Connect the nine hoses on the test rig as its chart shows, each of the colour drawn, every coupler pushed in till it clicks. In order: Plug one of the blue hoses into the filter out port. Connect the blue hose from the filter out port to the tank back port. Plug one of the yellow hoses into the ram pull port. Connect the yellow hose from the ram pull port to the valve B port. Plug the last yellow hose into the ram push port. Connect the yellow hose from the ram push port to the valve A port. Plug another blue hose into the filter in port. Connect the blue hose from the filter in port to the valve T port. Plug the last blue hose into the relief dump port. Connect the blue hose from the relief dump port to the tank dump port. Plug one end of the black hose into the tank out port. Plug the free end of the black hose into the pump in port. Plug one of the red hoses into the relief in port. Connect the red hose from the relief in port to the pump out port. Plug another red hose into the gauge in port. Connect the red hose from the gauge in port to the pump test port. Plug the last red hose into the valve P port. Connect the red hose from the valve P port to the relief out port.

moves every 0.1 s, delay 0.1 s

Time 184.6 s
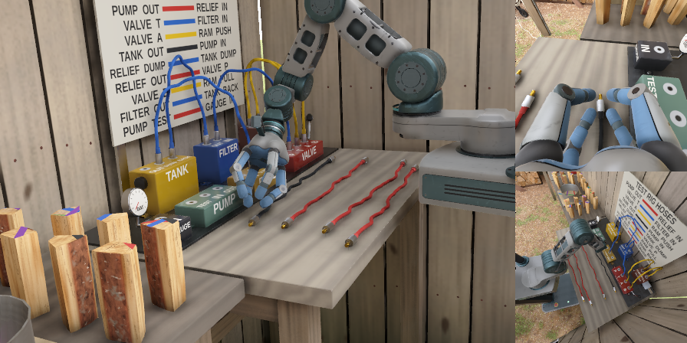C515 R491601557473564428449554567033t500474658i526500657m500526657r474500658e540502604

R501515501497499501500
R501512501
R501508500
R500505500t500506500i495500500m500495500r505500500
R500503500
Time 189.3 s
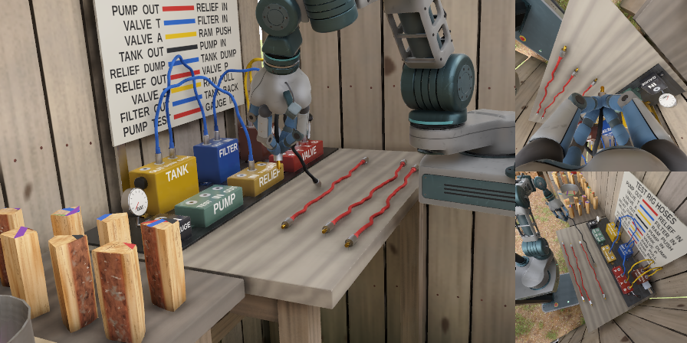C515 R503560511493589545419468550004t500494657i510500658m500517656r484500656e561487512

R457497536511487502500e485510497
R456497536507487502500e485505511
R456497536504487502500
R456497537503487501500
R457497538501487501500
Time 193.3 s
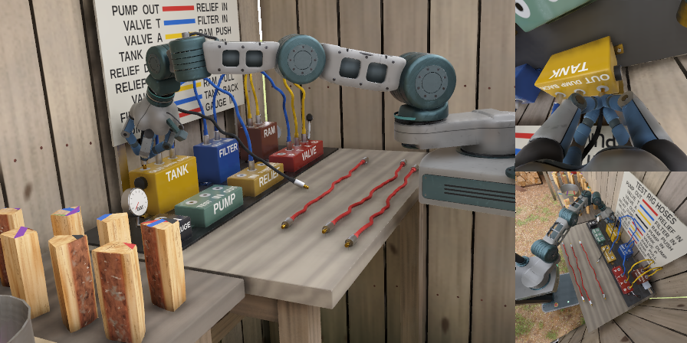C515 R429576583465582546407463494004t500494657i510500658m500517656r484500656e518526546

R500504500t500525483i463500471m500466477r533500476e501490501
R501508500t500531475i455500458m500457465r542500464e503482502
R501511499t500532474i454500456m500456463r543500462e504486501
R501514499i454500455r543500462e502492501
R501513499m500457463
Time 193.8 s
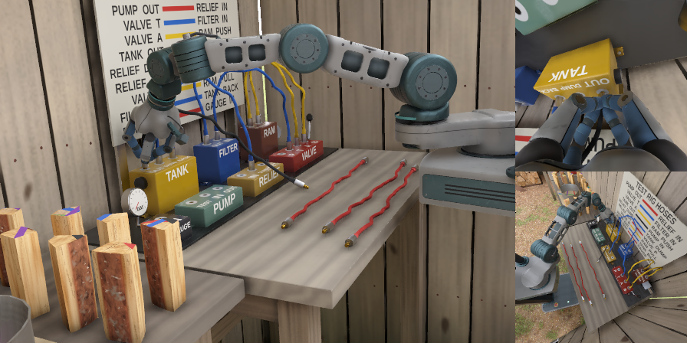C515 R429578582464581546407463494001t500495656i510500658m500516655r485500656e519521546

R502516499m500459464r541500464
R502519499
R502521499
R502518500
hold
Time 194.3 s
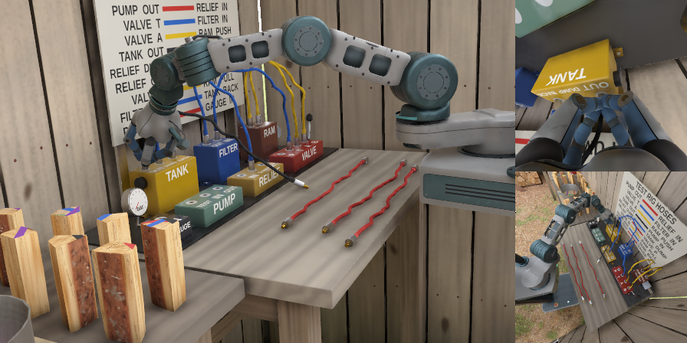C515 R429580582462580547408460494000t500496656i510500658m500514655r487500655e520518546

R501518500
R501518500498499495500
hold
hold
hold
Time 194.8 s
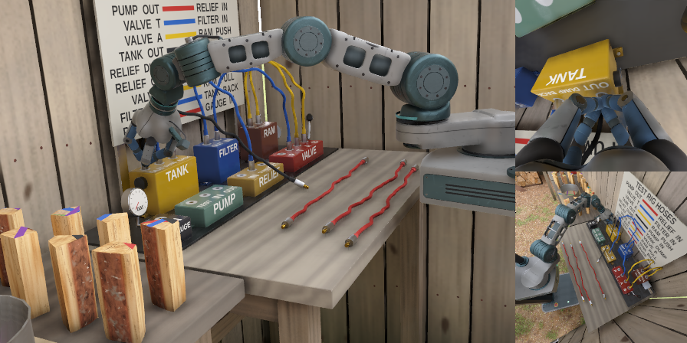C515 R429580582462580547408461493000t500496656i510500658m500514655r487500655e520518546

R501509500t500527479i457500461m500462469r537500469
R501502500t500509491i477500481m500479486r520500486
R501500500t500487499i505500496m500502499r497500499
Rt500480502i515500500m500511503r487500503
Rt500481503m500513503r486500503
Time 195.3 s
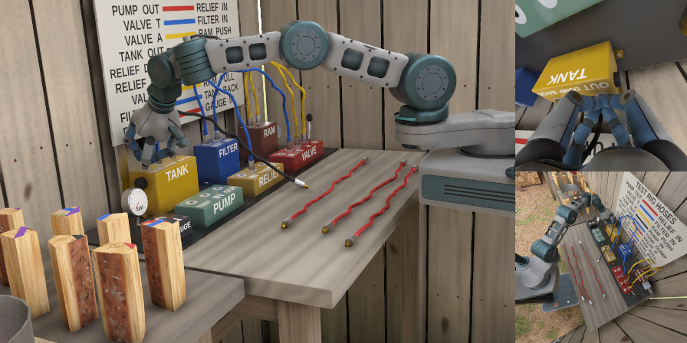C515 R429580582465582546407464493005t500490654i513500655m500515654r485500655e520519546

Rm500514504r486500504
Rm500506502r492500502
Ri502500500m500501500r499500500
hold
R502497498r503500499
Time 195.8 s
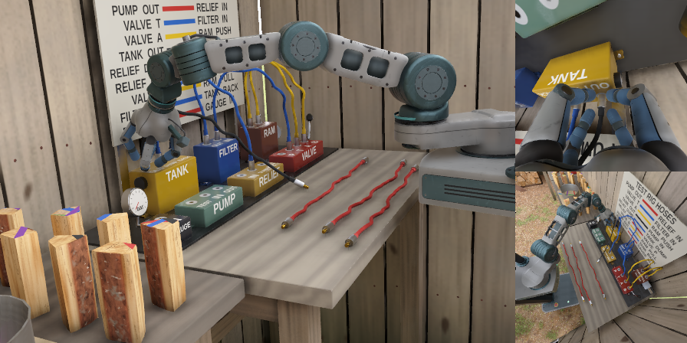C515 R430580582465582546407464493034t500474657i525500657m500528658r472500658e520520547

R505491494m500499500
R509481488m500499500
R514470481
R519463476
R521458473
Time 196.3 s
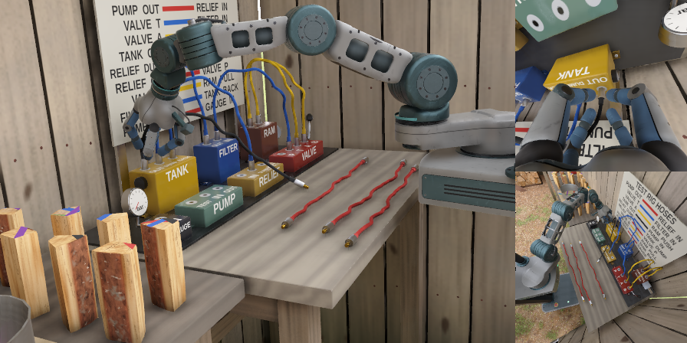C515 R434570576465582545407464493033t500474657i526500657m500526657r474500657e523512544

R521458474
R519461475
R520464477e503504477
R523469480e508495483
R525475486e517480494
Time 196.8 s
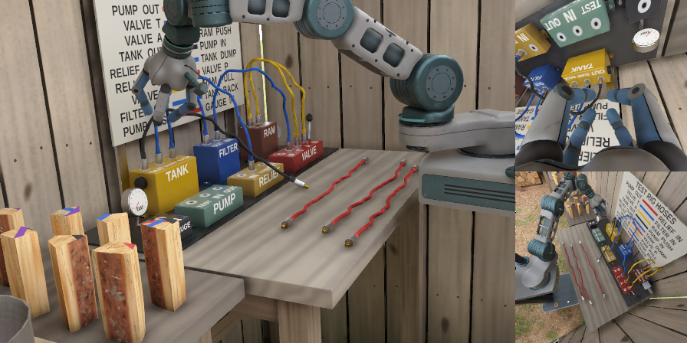C515 R444549563464582545407464493033t500474657i526500657m500526657r474500657e529505534

R524488499
R522501509499500499500
R521507513
R525511516497497497500
R532518523494493494500
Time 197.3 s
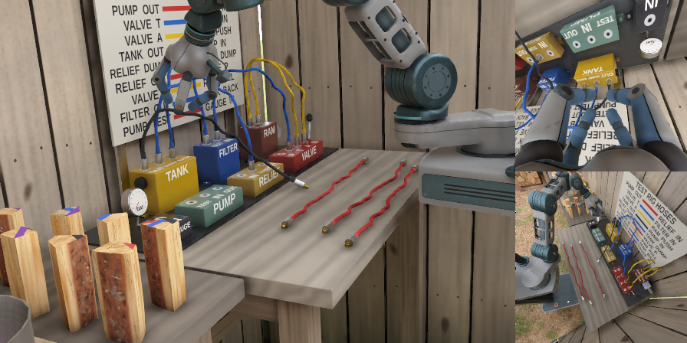C515 R457547565465583544407465492033t500474657i526500657m500526657r474500657e545488544

R538524532491491492500
R541526535489488489500
R540526533488486487500
R540526533488485486500
R539525534488485485500
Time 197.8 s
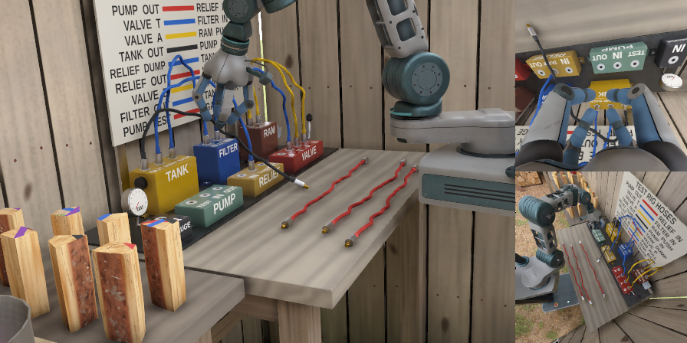C515 R478560581475594522405480476033t500474657i526500657m500526657r474500657e562479567

R539525534489485485500
R538526534490485484500
R538526534492485484500
R538526533493485483500
R538526532494486483500
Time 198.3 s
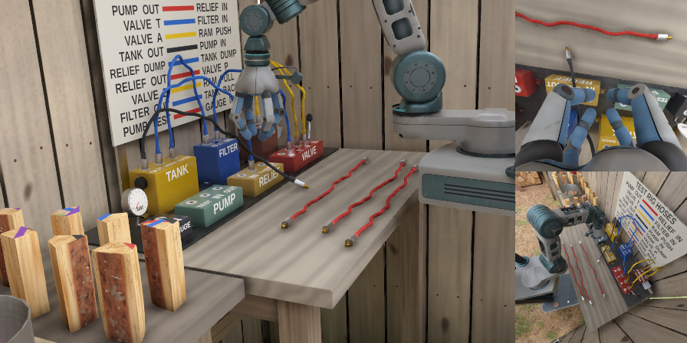C515 R497573596497600504411499455033t500474657i526500657m500526657r474500657e565479580

R536526531494486484500
R534525529495486484500
R528525524497488486500
R520525517499491489500
R511523509500493492500
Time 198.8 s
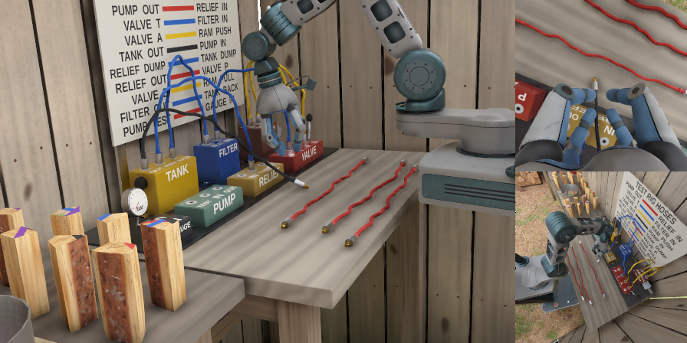C515 R515586611524597498426517434033t500474657i526500657m500526657r474500657e558484592

R504521503500495495500
R500518501
R500513500501499499500
R500507500500499499500
hold
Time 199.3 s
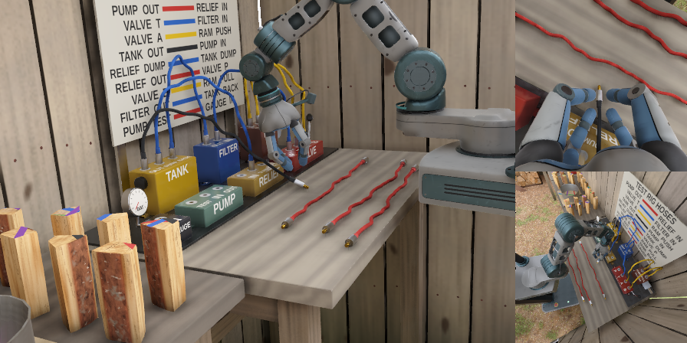C515 R517595613531595500432522430033t500474657i526500657m500526657r474500657e551489594

hold
hold
hold
hold
R500504501501500502500
R500510502501500504500
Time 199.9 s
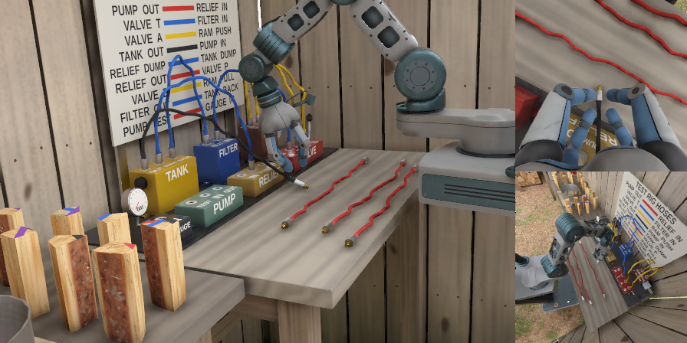C515 R517596613531595500433522430033t500474657i526500657m500526657r474500657e550490594

R500516503500500505500
R501520503500500505500
R501518502
R500513500
R500507500
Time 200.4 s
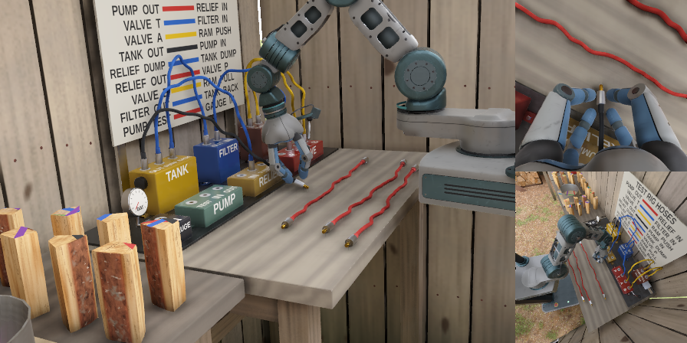C515 R517604614525597500431518430033t500474657i526500657m500526657r474500657e549491596

hold
hold
Rt500505500i496500500m500495500r505500500
hold
Rt500505500i496500500m500495500
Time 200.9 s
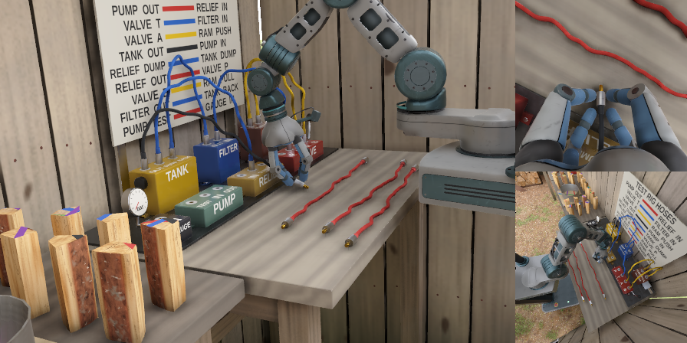C515 R517606614525597500431518430029t500476658i524500657m500524658r476500657e549491597

Rt500505500i495500500m500495500r505500500
Rt500505500m500495500r505500500
Rt500505500i496500500m500495500
Rt500505500i495500500m500499500r501500500
Rt500505500r499500500
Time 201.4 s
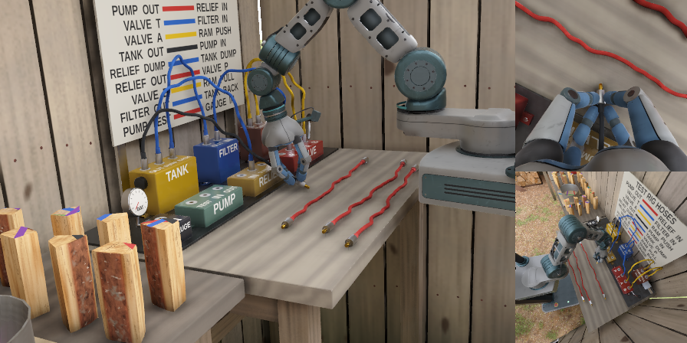C515 R517606614525597501431518430015t500484658i518500657m500519658r481500658e549491597

Rt500505500i495500500
Rt500500499i495500500m500500499
Rt500499499i495500500
Ri498500500
Rt500510496i489500494m500486494r513500494
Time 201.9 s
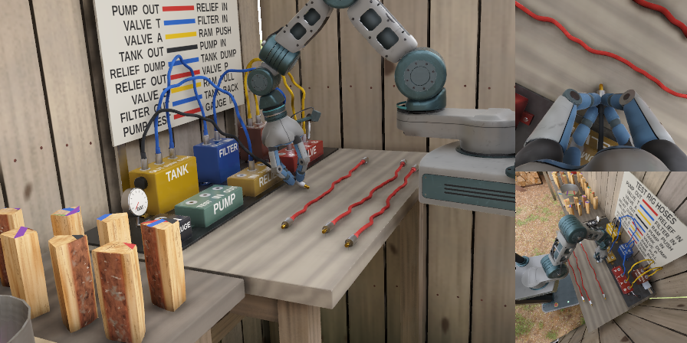C515 R517606614525597501431518430015t500486657i512500658m500520658r480500658e549491597

Rt500518491i478500485m500475486r525500486
Rt500522487i470500478m500467479r533500479
Rm500469480
R499500500t500517490i476500483m500472483r528500483
Rt500519488i473500480m500470480r531500480
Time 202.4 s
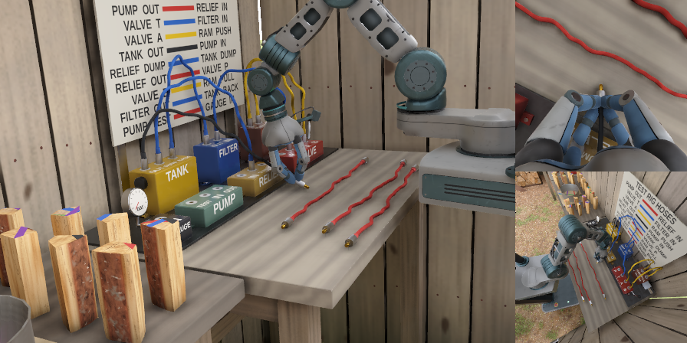C515 R517605614525597501431518430007t500490656i509500656m500516657r482500657e549491597

hold
Rt500517490i476500483m500473483r528500482
Rt500514492i480500487m500477486r523500486
Rt500516491i477500485m500474484r526500484
R500498500t500519488i473500480m500470480r531500480
R500494500
R499486499500501502500t500516490i476500483m500473483r528500483
